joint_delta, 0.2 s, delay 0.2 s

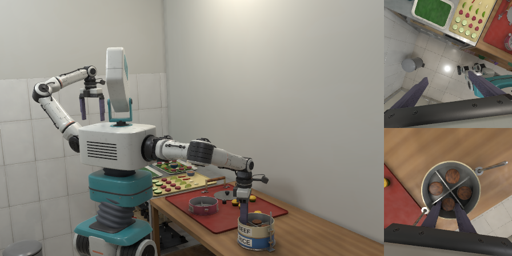R joints 74 126 -95 120 -90 70 68, 164 -553 897, 0 1 -100, -97 -25 0, 44. L joints 13 138 11 96 142 -105 12, 299 395 1285, 0 0 -100, 0 -100 0, 128. Torso joints 392. Base. Camera -1226 -1109 1568, 86 49 -17, 49 -87 -3

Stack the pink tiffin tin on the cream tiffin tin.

R497524600499557584478500 L499501500499500499500500 B500500500
